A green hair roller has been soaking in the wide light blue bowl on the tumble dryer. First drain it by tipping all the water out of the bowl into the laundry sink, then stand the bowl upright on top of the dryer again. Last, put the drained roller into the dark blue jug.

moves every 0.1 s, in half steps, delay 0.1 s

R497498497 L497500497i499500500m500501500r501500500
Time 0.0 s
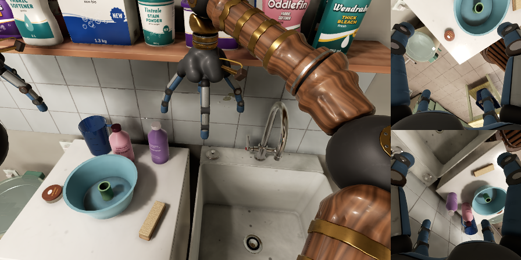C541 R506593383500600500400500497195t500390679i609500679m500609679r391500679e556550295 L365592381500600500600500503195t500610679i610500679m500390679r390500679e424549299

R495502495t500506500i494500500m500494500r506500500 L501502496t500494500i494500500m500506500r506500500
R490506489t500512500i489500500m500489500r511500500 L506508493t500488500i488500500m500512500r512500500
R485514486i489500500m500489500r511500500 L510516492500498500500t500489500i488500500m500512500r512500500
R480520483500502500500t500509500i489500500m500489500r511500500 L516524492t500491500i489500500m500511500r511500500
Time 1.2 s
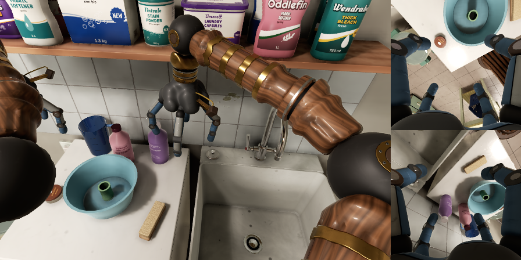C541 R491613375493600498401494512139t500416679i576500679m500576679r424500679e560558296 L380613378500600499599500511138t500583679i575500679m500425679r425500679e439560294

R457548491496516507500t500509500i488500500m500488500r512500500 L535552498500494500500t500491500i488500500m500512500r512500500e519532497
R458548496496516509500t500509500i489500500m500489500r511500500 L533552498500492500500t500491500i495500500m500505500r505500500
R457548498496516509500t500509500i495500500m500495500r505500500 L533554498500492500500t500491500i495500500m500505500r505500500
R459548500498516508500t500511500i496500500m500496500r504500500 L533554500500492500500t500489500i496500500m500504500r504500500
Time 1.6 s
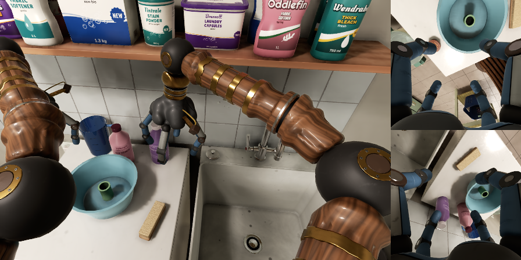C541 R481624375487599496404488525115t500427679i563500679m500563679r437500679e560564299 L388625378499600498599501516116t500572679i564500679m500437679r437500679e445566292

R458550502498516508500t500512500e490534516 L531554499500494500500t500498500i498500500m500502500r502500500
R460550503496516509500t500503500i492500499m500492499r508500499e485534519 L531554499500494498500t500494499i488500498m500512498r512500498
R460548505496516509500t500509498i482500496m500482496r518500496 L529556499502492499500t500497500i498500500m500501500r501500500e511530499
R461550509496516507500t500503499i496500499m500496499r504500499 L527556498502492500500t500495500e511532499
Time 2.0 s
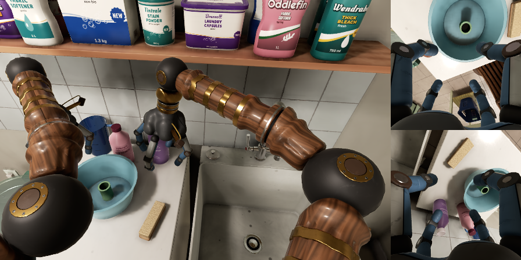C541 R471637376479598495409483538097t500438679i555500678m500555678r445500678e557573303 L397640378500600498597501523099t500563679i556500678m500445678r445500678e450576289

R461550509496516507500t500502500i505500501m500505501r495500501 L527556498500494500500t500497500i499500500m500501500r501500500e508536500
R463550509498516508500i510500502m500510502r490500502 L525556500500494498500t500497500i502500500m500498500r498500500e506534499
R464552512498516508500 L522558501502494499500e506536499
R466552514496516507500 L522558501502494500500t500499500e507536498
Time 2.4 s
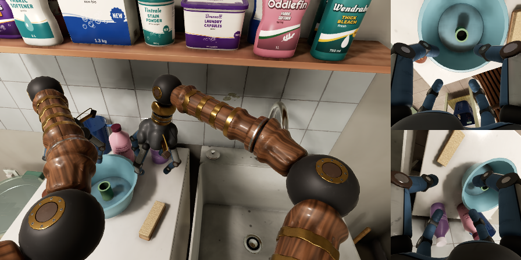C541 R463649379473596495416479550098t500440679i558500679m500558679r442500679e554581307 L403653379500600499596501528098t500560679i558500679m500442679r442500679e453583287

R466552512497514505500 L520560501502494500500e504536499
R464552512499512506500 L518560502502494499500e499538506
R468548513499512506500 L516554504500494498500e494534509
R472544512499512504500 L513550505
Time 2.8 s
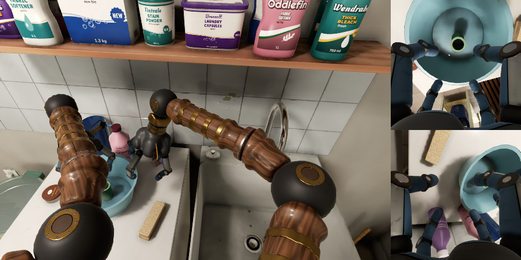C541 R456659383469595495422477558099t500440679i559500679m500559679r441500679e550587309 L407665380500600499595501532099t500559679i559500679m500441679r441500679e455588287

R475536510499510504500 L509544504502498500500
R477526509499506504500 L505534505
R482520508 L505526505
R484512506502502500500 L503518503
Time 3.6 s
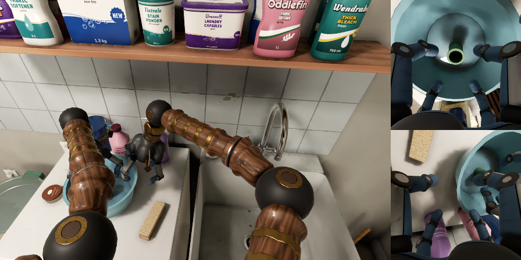C541 R450669386466594496426476563099t500440679i559500679m500559679r441500679e545595312 L410676382500600500594501533099t500559679i559500679m500441679r441500679e454596287

hold
hold
L497498497
R497496495 L495498497
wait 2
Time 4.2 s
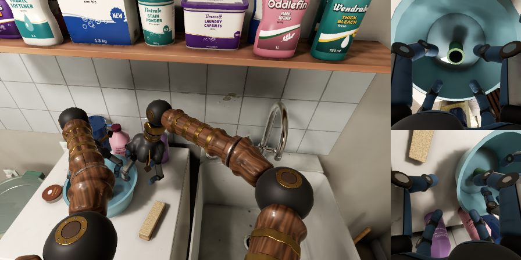C541 R450669386466594496426476563099t500440679i559500679m500559679r441500679e545595312 L410676382500600500594500533099t500559679i559500679m500441679r441500679e454596287

hold
Re490492506
R497498497e491470504 Le492494508
Re486452505
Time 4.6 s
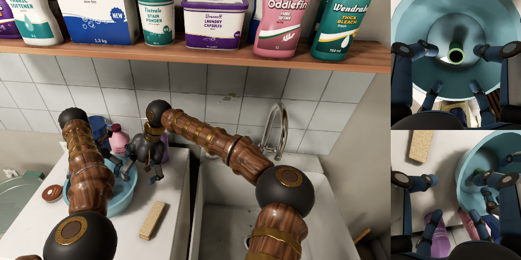C541 R450669386466594496426476563099t500440679i559500679m500559679r441500679e545594312 L410677382500600500594500533099t500559679i559500679m500441679r441500679e454596287

Re482446506 L497496497
Re481446503 L497498495
Re476446504
Re474452504
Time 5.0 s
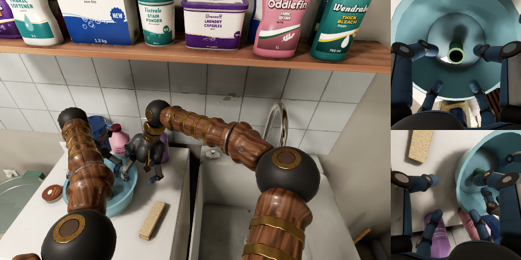C541 R449669386466594496426476563099t500440679i559500679m500559679r441500679e542578313 L410676382500600500594500533099t500559679i559500679m500441679r441500679e454595287

Re472454503
Re468456504
Re467456502
Re467462502
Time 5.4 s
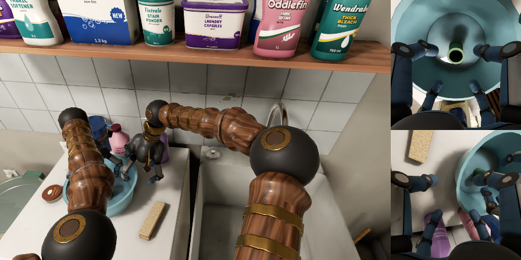C541 R450669386466594496426476563099t500440679i559500679m500559679r441500679e536566312 L410676382500600500594500533099t500559679i559500679m500441679r441500679e454595287

Re466470504
Re470476503
hold
hold
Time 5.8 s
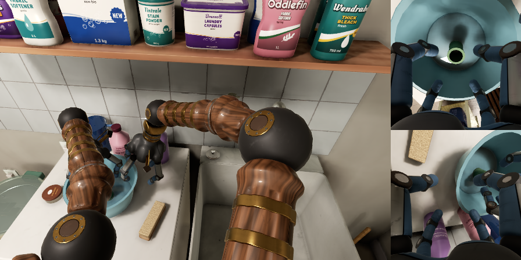C541 R449669386466594496426476563099t500440679i559500679m500559679r441500679e531559312 L410676382500600500594500533099t500559679i559500679m500441679r441500679e454595287

hold
Rt500505500i495500500m500495500r505500500 L498508500t500495500i496500500m500504500r504500500
Rt500510500i490500500m500490500r510500500 L496520499i495500500m500505500r505500500
Rt500512500i488500500m500488500r512500500 L496532499t500495500
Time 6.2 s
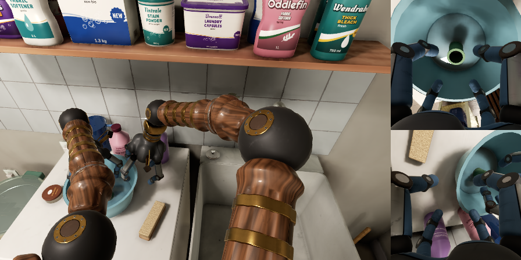C541 R450669386466594496426476563091t500445679i555500679m500555679r445500679e531559312 L410679382500600500594501533093t500556679i556500679m500443679r443500679e454596288

Rt500512500i488500500m500488500r512500500 L498540500t500495500i495500500m500505500r505500500
Rt500512500i488500500m500488500r512500500 L498544500t500495500i495500500m500505500r505500500
Rt500512500i488500500m500488500r512500500 L499542498t500495500m500505500r505500500
Rt500511500i488500500m500488500r512500500 L499534498t500495500i495500500m500505500r505500500
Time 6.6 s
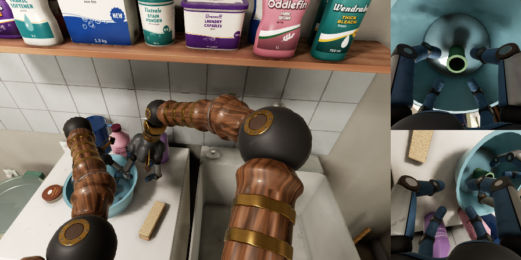C541 R450669386466594496426476563061t500460679i541500679m500541679r459500679e531559312 L410688383500600499594501533082t500550679i551500679m500449679r449500679e453602288

Rt500504498i495500498m500495498r505500498 L499526498t500495500i495500500m500505500r505500500e490512508
Rt500502500i498500500m500498500r502500500 L497518497t500495500m500505500r505500500
Rt500501500i499500500m500499500r501500500 L497514497t500495500i496500500m500505500r505500500
Rt500504500i494500499m500494499r506500499 L497510497t500495500i496500500m500504500r504500500
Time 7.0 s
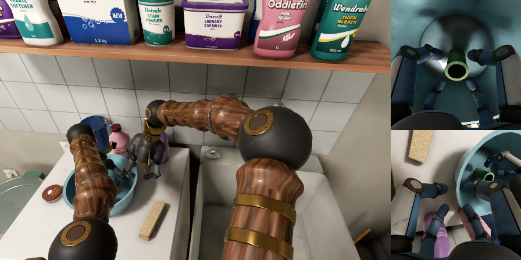C541 R450669386466594496426476563051t500465679i536500679m500536679r464500679e531559312 L410693383500600500594500533070t500544679i546500679m500454679r455500679e452604288

Rt500501500i499500500m500499500r501500500 L499502498t500495500i496500500m500504500r504500500
Rt500501499i498500499m500498499r502500499 Lt500495500i496500500m500504500r504500500
Rt500504498i495500498m500495498r505500498 Lt500495500i496500500m500504500r504500500
Rt500501500i499500500m500499500r501500500 Lt500495500i496500500m500504500r504500500
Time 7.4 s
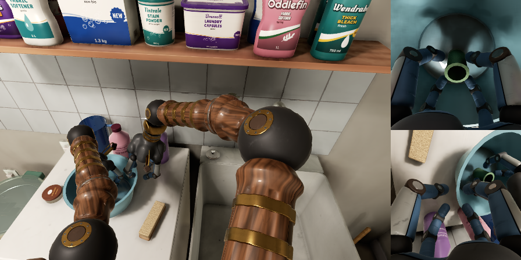C541 R450669386466594496426476563044t500468678i532500678m500532678r468500678e531559312 L410694383500600500594500533059t500538679i542500679m500459679r459500679e453605288

Rt500503499i495500498m500495498r505500498 Lt500495500i496500500m500504500r504500500
Rt500505498i493500497m500493497r507500497 Lt500495500i496500500m500504500r504500500
Rt500498501i503500501m500503501r497500501 Lt500495500i496500500m500504500r505500500
Ri505500503m500505503r495500503 Lt500495500i496500500m500505500r505500500
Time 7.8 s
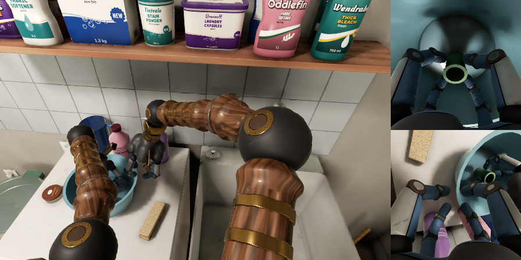C541 R450669386466594496426476563035t500472676i526500676m500526676r474500676e531559312 L410694383500600500594500533049t500532679i537500679m500463679r464500679e453605288

Lt500495500i495500500m500505500r505500500
Lt500499500m500499500r505500500
R497500497 Li495500500m500499499r505500500
R490508498e496526509 L497494497499498496500t500501499i501500500m500500499r505500500
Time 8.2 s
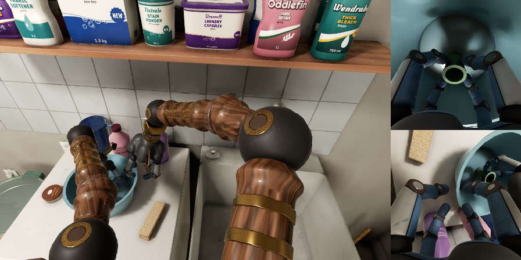C541 R450669386466594496426476563045t500467679i532500679m500532679r468500679e531559312 L410694383500600500594500533046t500530680i534500679m500464679r468500679e453605288

R482520500e499546514 L496488499498498491500t500496499i497500499m500505499r502500499
R475536500e500564518 L496482501495498486500t500493497i492500496m500509497r507500496
R471548501e491568520 L496482499492496482500t500490496i487500494m500513495r511500494
R471556499e479556519 L496484499492494482500i487500495m500513495
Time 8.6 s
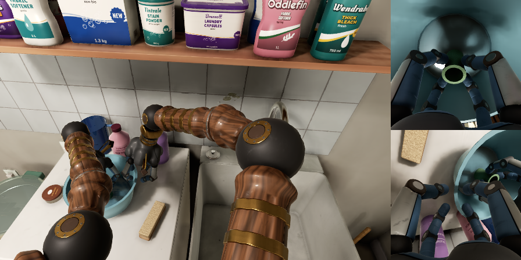C541 R446675387466594496426476563045t500467679i533500679m500532679r468500679e531566314 L410691383507600497594494535044t500529679i533500679m500465679r470500678e450602291

R472560495 L496484499494496482500
R477560494 L494486499496498484500
R479558493 L496490499497498489500
R481552493e474538512 L498492500497498495500
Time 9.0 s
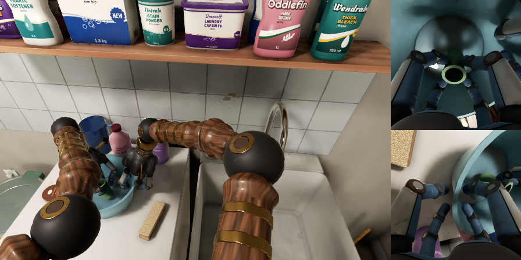C541 R440689387466594496426476563046t500467679i533500679m500532679r467500679e528576318 L409688383519598493591485538043t500528679i533500679m500466678r470500678e444598296

R484542496
R488530497
R491522496
R495510497
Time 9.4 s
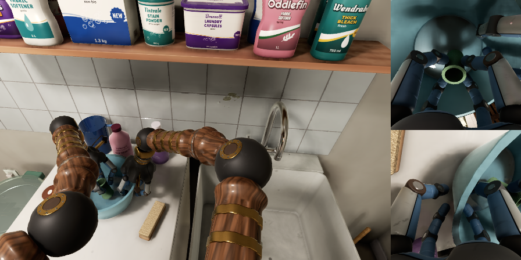C541 R437699386466594496426476563046t500467679i533500679m500532679r467500679e524583320 L410688383521598492591484539043t500528679i533500679m500466678r470500678e443597298

hold
R499498498
hold
Rt500502500i497500500m500497500r503500500
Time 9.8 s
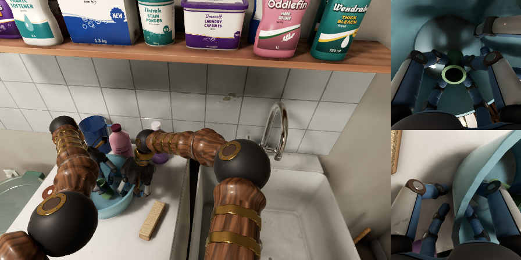C541 R437699386466594496426476563046t500467679i533500679m500532679r467500679e524584320 L410688383521598492591484539043t500528679i533500679m500466678r470500678e443597298

Rt500504500i495500500m500495500r505500500
Ri494500500m500494500r506500500
Rt500504501i494500500m500494500r506500500
Rt500504501i494500500m500494500r506500500
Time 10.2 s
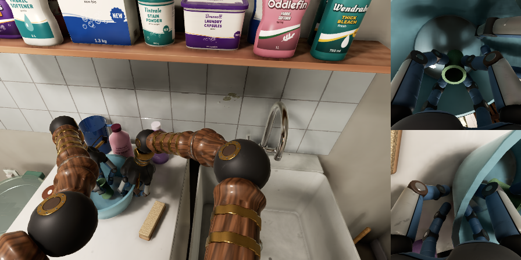C541 R437699386466594496426476563037t500471679i528500679m500528679r472500679e524584320 L410688383521598492591484539043t500528679i533500679m500466678r470500678e443597298

Rt500505500i494500500m500494500r506500500
Rt500506500i494500500m500494500r506500500
Rt500506499i494500499m500494499r506500499
Rt500505499i494500499m500494499r506500499 Lt500491496m500513495r509500496
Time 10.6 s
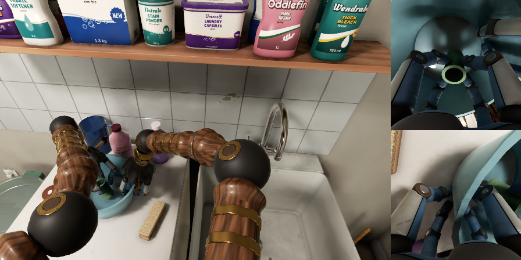C541 R437699386466594496426476563025t500477679i521500679m500521679r479500679e524584320 L410688383521598492591484539043t500528679i533500679m500466678r470500678e443597298

Rt500506500i494500500m500494500r506500500
Ri495500500m500495500r505500500
Rt500504500i495500500m500495500r505500500
Rt500505500i494500500m500494500r506500500
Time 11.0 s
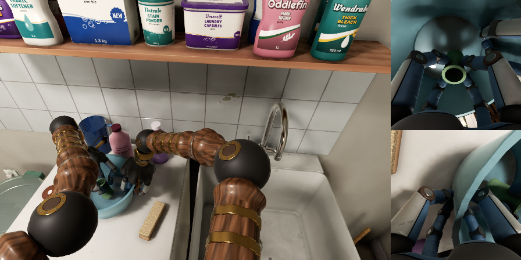C541 R437699386466594496426476563012t500483679i515500679m500515679r485500679e524584320 L410688383521598492591484539043t500528679i533500679m500466678r470500678e443597298

Rt500500499i494500500m500499500r501500500
Rt500501499i498500499m500498499r503500499
Rt500509494i487500491m500486491r514500491
Rt500517491i478500484m500475484r525500484
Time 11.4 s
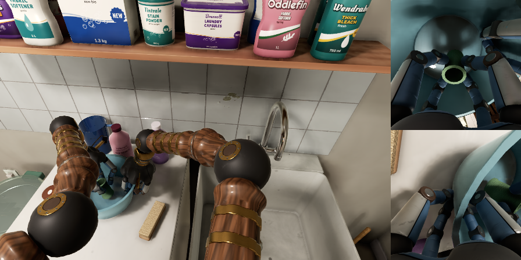C541 R437699386466594496426476563011t500483679i512500680m500514680r485500680e524584320 L410688383521598492591484539043t500528679i533500679m500466678r470500678e443597298

Rt500520489i473500481m500472481r529500480
Rt500515492i479500486m499478486r523501486
Ri479500486r522501486
Rt500513492
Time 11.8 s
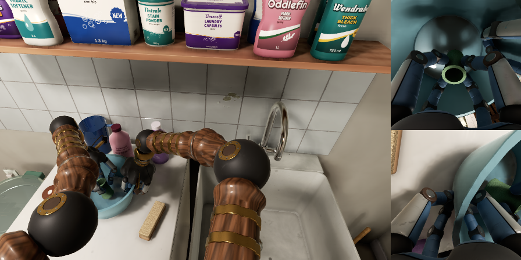C541 R437699386466594496426476563005t500487678i511500678m501511678r488499678e524584320 L410688383521598492591484539043t500528679i533500679m500466678r470500678e443597298

hold
hold
R499480498 L499484498r509499497
R499464498 L499466496
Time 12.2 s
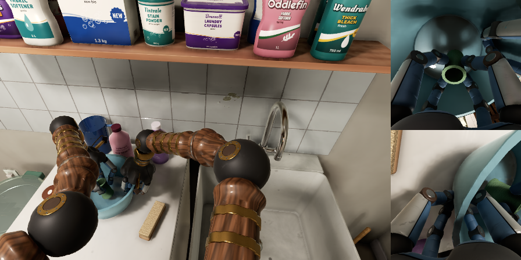C541 R437698386466594496426476563005t500487678i511500678m501512678r488499678e524583320 L410687383521598492591484539043t500528679i533500679m500466678r470500678e443596297

R501450496e500480498 L501450494
R503444495e503476497 L503446495
R507448496t500515490i475499483m498475483r525502483e505476495 L505452495
R505460495t500517489i472499480m498472480r528503481 L505464495499500498500
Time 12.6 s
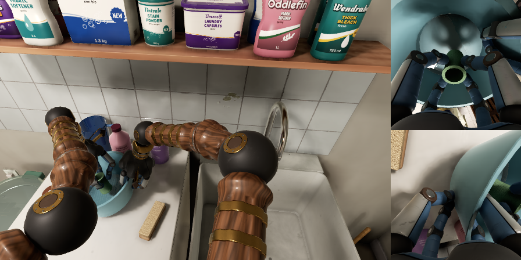C541 R438687386467594497426476563005t500487678i511501678m501512679r488498678e526575318 L411676383521598492591484539043t500528679i533500679m500466678r470500679e445591296

R503476497t500519487i469499477m498469477r530504478 L501482496
Rt500519488
R498496500499500504500 L499498498
Ri470498478m497469477
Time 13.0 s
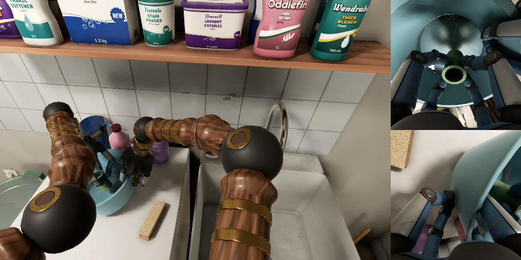C541 R439685386467594496426477563005t500487677i511501678m502512679r489499678e526573318 L411674383521597491591484539043t500528679i533500679m500466678r470500679e444590296

Lt499491496i489499495m501514494
R499496496
hold
R499496496
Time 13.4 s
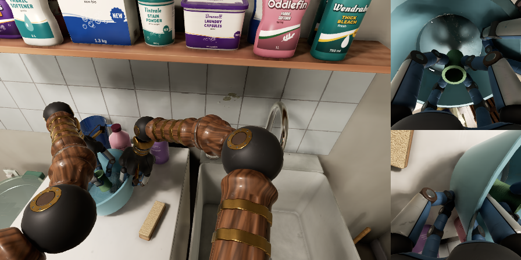C541 R439685386467594496426476563005t500488677i511501678m501512679r489499678e526574318 L411674382521597491591484539043t500528678i533500679m500466678r470500679e444589296

Rt500518488i469498477r530505478
hold
hold
hold
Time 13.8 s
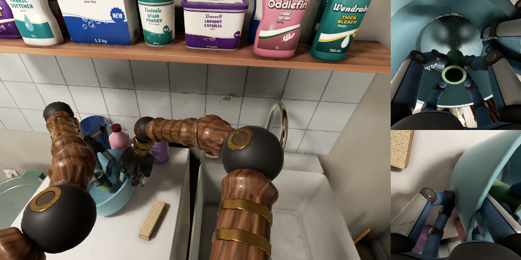C541 R439685386467594496426476563005t500488677i511501678m501512679r489499678e526574318 L411674382521597491591484539043t500528678i533500679m500466678r470500679e444589296

Rm496469478r529506479
hold
hold
hold
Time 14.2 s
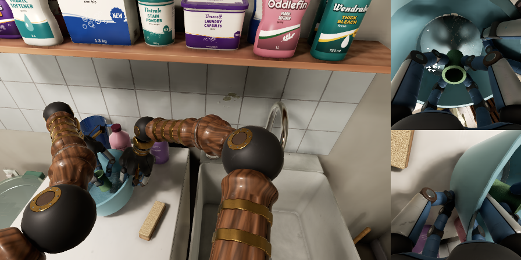C541 R439685386467594496426476563005t500488677i511501678m501512679r489499678e526574318 L411674382521597491591484539043t500528678i533500679m500466678r470500679e444589296

Rt501517489i469497477m495469477r529507478
hold
hold
hold
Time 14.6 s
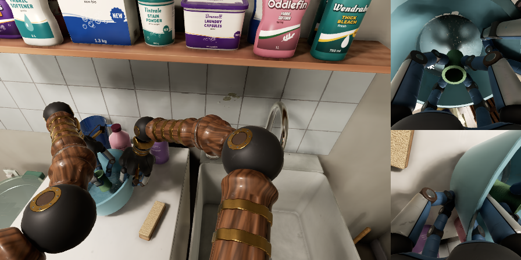C541 R439685386467594496426476563005t500488677i511501678m501512679r489499678e526574318 L411674382521597491591484539043t500528678i533500679m500466678r470500679e444589296

Rt501517489r530508478
hold
hold
hold
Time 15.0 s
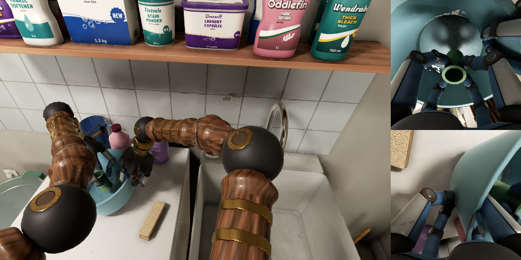C541 R439685386467594496426477563005t500488677i511501678m501512679r489499678e526574318 L411674382521597491591484539043t500528678i533500679m500466678r470500679e444589296

Rt501517489m495468477r529509478
hold
hold
hold
